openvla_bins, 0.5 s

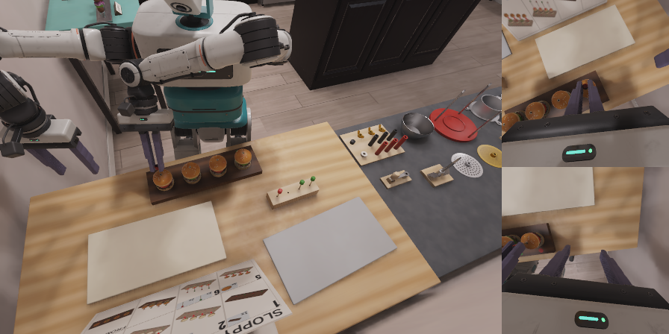R -463 5 645, -5 54 84, -100 3 -8, 74. L -275 -1 708, -1 87 49, -100 3 -8, 13. Base. Camera 736, 5 -54 -84

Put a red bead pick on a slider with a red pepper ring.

128 128 128 128 128 128 148 127 132 134 129 127 129 58 128 128 128
